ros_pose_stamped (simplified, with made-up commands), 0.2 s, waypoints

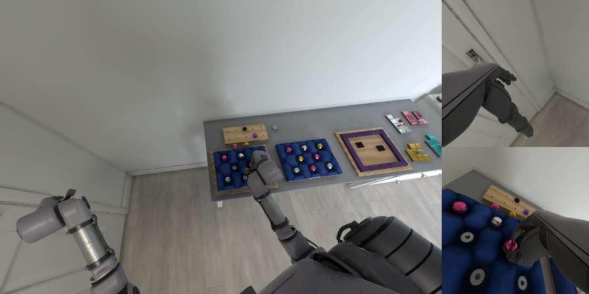R 366 -320 62, 5 5 -100, 79 -61 0, 12, tips 14 27 124, 22 65 126, 5 44 64, -12 42 57, -28 39 52. L 574 428 168, 15 -3 -99, -71 -70 -9, 96, tips 15 12 123, 26 -105 124, 5 -106 125, -16 -106 122, -40 -102 103. Base. Camera 214 -33 802, 39 -24 -89, -52 -85 0
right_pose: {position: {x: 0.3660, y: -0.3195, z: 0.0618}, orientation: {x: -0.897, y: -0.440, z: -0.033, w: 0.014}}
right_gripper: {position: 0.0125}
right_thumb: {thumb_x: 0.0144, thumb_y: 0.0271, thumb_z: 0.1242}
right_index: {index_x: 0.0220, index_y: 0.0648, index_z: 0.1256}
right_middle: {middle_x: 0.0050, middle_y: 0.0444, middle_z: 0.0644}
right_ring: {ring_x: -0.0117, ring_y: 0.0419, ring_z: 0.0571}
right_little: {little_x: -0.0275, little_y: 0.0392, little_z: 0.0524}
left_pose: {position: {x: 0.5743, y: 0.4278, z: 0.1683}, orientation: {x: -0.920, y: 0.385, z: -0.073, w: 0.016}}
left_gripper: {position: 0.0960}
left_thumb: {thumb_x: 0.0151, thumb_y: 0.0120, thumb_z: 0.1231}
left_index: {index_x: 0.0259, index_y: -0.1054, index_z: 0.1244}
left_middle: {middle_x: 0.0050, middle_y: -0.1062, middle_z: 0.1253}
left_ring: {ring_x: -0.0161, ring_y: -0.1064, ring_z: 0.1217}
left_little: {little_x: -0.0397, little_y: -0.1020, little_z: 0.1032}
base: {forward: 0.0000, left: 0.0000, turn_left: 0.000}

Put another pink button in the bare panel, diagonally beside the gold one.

right_pose: {position: {x: 0.3661, y: -0.3196, z: 0.0548}, orientation: {x: -0.898, y: -0.438, z: -0.030, w: 0.019}}
right_gripper: {position: 0.0000}
right_thumb: {thumb_x: 0.0157, thumb_y: 0.0339, thumb_z: 0.1224}
right_index: {index_x: 0.0211, index_y: 0.0580, index_z: 0.1237}
right_middle: {middle_x: 0.0050, middle_y: 0.0445, middle_z: 0.0645}
right_ring: {ring_x: -0.0115, ring_y: 0.0415, ring_z: 0.0575}
right_little: {little_x: -0.0271, little_y: 0.0380, little_z: 0.0536}
left_pose: {position: {x: 0.5746, y: 0.4282, z: 0.1685}, orientation: {x: -0.920, y: 0.385, z: -0.073, w: 0.016}}
left_thumb: {thumb_x: 0.0150, thumb_y: 0.0119, thumb_z: 0.1231}
base: {forward: 0.0002, left: -0.0003, turn_left: 0.000}
